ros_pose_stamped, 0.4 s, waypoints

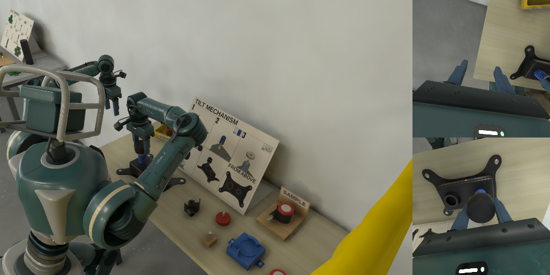R 380 81 118, 0 0 -100, 3 100 0, 51. L 434 329 168, -1 0 -100, -10 -100 0, 60. Base. Camera -284 -748 926, 64 50 -58, 64 -77 5
right_pose: {position: {x: 0.3797, y: 0.0813, z: 0.1184}, orientation: {x: 0.013, y: 1.000, z: 0.002, w: 0.002}}
right_gripper: {position: 0.0512}
left_pose: {position: {x: 0.4336, y: 0.3289, z: 0.1681}, orientation: {x: 0.999, y: -0.049, z: -0.003, w: 0.000}}
left_gripper: {position: 0.0598}
base: {forward: 0.0000, left: 0.0000, turn_left: 0.000}

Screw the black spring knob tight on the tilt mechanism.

right_pose: {position: {x: 0.3758, y: 0.0807, z: 0.1184}, orientation: {x: 0.442, y: 0.897, z: 0.001, w: 0.003}}
right_gripper: {position: 0.0418}
left_pose: {position: {x: 0.4329, y: 0.3290, z: 0.1680}, orientation: {x: 0.999, y: -0.049, z: -0.003, w: 0.000}}
base: {forward: -0.0001, left: 0.0000, turn_left: 0.000}
